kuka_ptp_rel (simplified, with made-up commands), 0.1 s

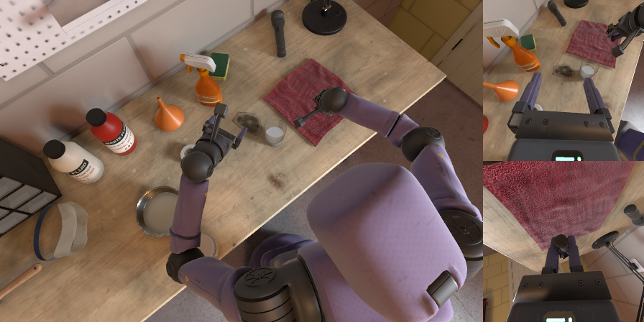R joints 65 32 -75 74 -138 72 -69, 490 -176 98, 43 -18 -88, 83 45 32, 14. L joints 28 39 -14 116 -122 64 -17, 432 127 243, 68 -54 -50, -69 -71 -17, 68. Torso joints 504. Camera 94 168 895, 34 -6 -94, -28 -96 -4

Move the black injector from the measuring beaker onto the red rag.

R: PTP_REL {A1 -0.49, A2 -0.44, A3 -1.67, A4 -1.82, A5 -2.09, A6 -1.59, A7 -1.57}
R: GRIP(0.0)
L: PTP_REL {A1 -0.40, A2 -1.78, A3 -2.71, A4 -1.98, A5 -1.16, A6 -0.74, A7 -0.92}
